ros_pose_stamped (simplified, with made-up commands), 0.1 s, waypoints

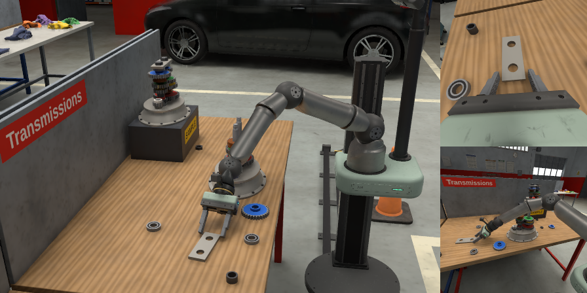R 629 -512 17, 78 -14 -61, -18 -98 0, 62. Camera 1920 -252 863, -91 -16 -39, -17 99 -2
pose: {position: {x: 0.6286, y: -0.5116, z: 0.0174}, orientation: {x: 0.895, y: -0.080, z: 0.438, w: 0.039}}
gripper: {position: 0.0621}

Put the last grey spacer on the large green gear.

pose: {position: {x: 0.6287, y: -0.5116, z: 0.0228}, orientation: {x: 0.895, y: -0.078, z: 0.438, w: 0.037}}
